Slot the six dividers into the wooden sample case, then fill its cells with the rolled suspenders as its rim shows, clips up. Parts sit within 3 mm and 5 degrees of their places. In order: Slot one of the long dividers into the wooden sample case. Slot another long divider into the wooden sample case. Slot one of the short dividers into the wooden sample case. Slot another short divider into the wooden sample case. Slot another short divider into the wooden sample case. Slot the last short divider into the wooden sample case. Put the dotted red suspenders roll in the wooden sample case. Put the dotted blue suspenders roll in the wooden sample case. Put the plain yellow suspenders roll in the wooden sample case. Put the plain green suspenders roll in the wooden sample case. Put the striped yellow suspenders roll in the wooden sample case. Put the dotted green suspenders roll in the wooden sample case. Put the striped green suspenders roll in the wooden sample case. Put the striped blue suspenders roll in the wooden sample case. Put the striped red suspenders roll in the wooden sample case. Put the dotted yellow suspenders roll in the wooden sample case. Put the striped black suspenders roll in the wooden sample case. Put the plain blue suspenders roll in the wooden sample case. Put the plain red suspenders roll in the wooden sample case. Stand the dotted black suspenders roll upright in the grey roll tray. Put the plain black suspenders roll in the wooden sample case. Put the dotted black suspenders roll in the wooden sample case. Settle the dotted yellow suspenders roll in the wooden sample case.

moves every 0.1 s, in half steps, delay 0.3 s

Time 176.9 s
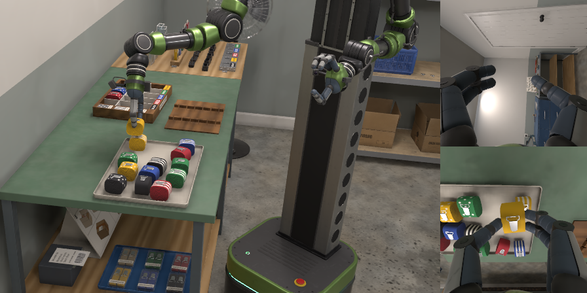C527 R452688656499600501500499600033t500474645i512525646m488525646e521625726 L583631613431484429497598480056t500537635i512465635m488464636e675620724

R507500683502506499500
R507500683502506499500
R507500685502506499500
R507500685502506499500
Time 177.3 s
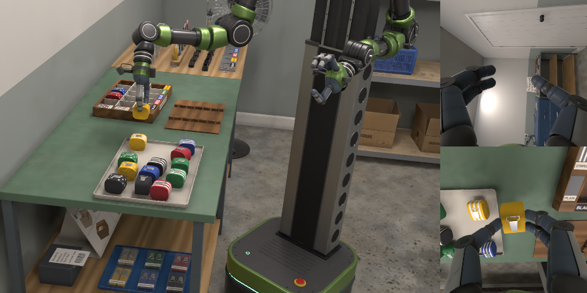C527 R453687687499600501503499600033t500474645i512525646m488525646e532633741 L582631613431484429497598480056t500537635i512465635m488464636e675621724

R507500685502508499500
R505500684
R505498686502506499500
R505500686502506499500
